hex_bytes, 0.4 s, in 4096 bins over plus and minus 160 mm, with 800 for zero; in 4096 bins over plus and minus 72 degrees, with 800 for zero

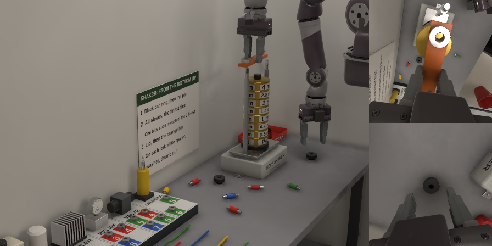R 426 706 1934, 0 100 0, -99 0 -16, 56. L 209 406 1846, 0 100 0, 88 0 -47, 27. Base. Camera 776, 0 32 95, 100 1 0

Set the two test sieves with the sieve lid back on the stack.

80080080080080080067195E80380380180686DCBD800800800
